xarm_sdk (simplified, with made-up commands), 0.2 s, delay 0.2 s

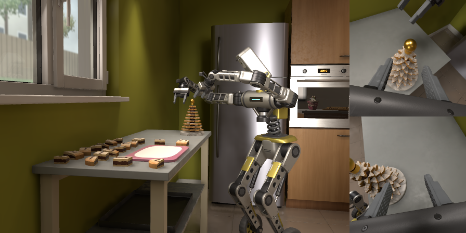R 450 -420 1046, 51 44 -74, 65 -76 0, 60. L 430 -216 1088, -1 -77 -64, -100 2 0, 54. Base. Camera 1834 1615 1072, -55 -83 -5, -83 55 1
right.set_servo_cartesian([450.2, -420.1, 1046.5, -179.9, -42.1, 40.5])
right.set_gripper_position(464)
left.set_servo_cartesian([429.6, -215.7, 1087.5, -179.8, -50.2, -91.1])
left.set_gripper_position(417)
base.move(0.0, 0.0, 0.0)

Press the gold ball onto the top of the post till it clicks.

right.set_servo_cartesian([450.2, -420.1, 1046.4, -180.0, -42.1, 40.5])
left.set_servo_cartesian([430.3, -163.0, 1103.0, -180.0, -50.0, -91.2])
base.move(0.1, 0.0, 0.0)
